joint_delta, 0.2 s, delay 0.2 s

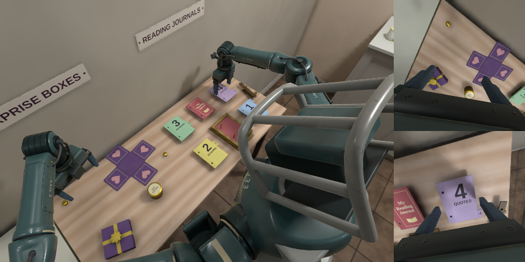R joints 97 34 -107 56 -78 83 -169, 601 -302 56, -1 -2 -100, 17 -99 1, 91. L joints 131 63 -125 89 -73 93 -129, 461 410 185, 1 0 -100, 50 -87 0, 110. Torso joints 298. Base. Camera 33 274 822, 46 -34 -82, -60 -80 -1

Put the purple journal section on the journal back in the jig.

R478494495490497478497500
